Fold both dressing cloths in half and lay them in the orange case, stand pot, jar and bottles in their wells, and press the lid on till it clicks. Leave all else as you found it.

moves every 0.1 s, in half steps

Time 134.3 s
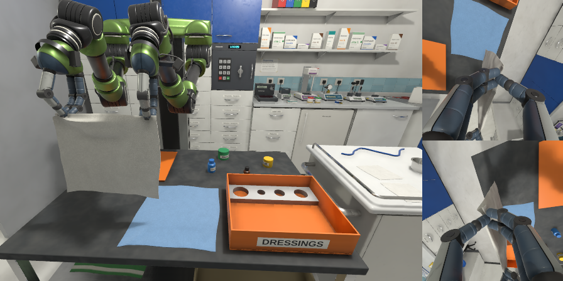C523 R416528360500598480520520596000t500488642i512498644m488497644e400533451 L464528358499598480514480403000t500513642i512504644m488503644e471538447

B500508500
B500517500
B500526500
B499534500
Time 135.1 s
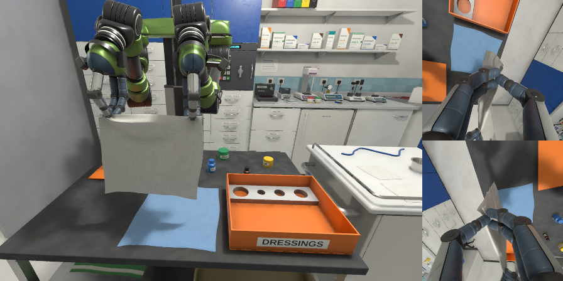C523 R445528359500598480520520596000t500488642i512498644m488497644e427533451 L493528358499598480514480403000t500513642i512504644m488503644e498538447

B499561499
B499564499
B499566500
B499567501
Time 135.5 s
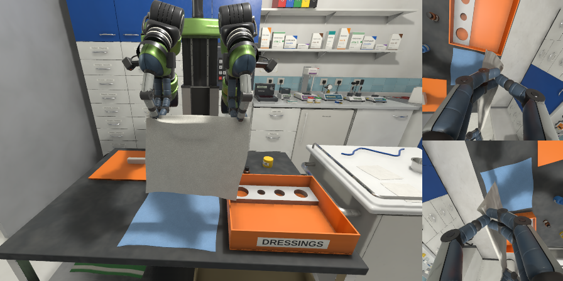C523 R473528359500598480521520596000t500488642i512498644m488497644e454533450 L521528357499598480514480403000t500513642i512504644m488503644e525538446

B499566500
B499564500
B499562500
B500558500
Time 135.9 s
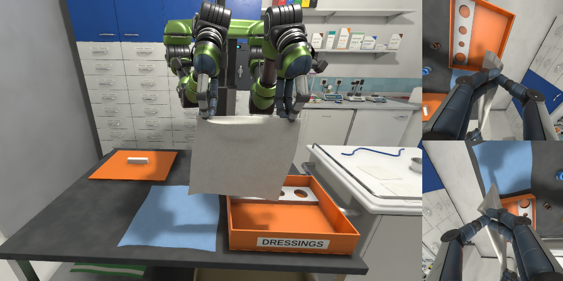C523 R502528358500598480520520596000t500488642i512498644m488497644e482533450 L549528357499598480514480403000t500513642i512504644m488503644e553538446

B500554499
B499548500
B499542500
B499534500
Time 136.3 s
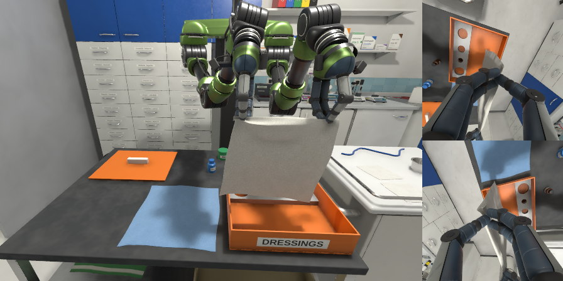C523 R522528358499598480521520596000t500488642i512498644m488497644e503533450 L570528356499598480514480403000t500513642i512504644m488503644e574538445

B500527500
B500518500
B500510500
hold
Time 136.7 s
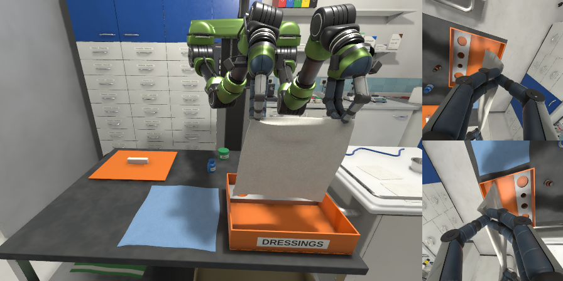C523 R529528358500598480521520596000t500488642i512498644m488497644e512533449 L576528356499598480514480403000t500513642i512504644m488503644e583538445

L496500504
hold
hold
hold
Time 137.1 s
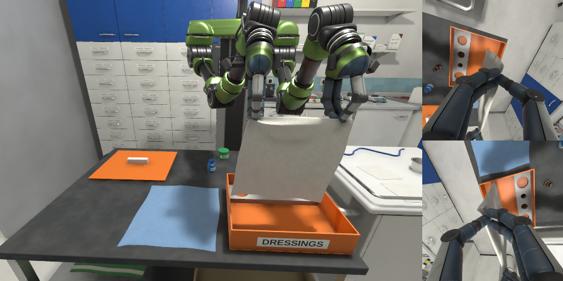C523 R527528358500598480521520596000t500488642i512498644m488497644e512533449 L575528356499598480514480403000t500513642i512504644m488503644e583538445

R502498502 L502498502
hold
hold
hold
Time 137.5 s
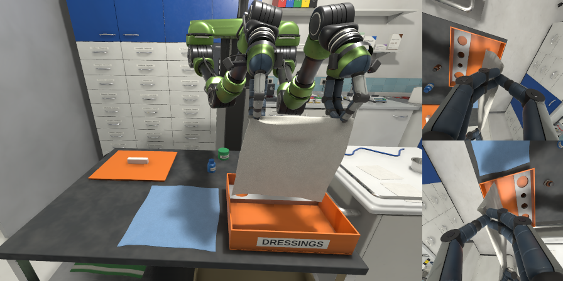C523 R528527358500598480521520596000t500488642i512498644m488497644e512532449 L576528356499598480514480403000t500513642i512504644m488503644e583538445

hold
hold
hold
R500512492498500500500 L502508492498500500500
R497522478496500500500 L501516478496500500500
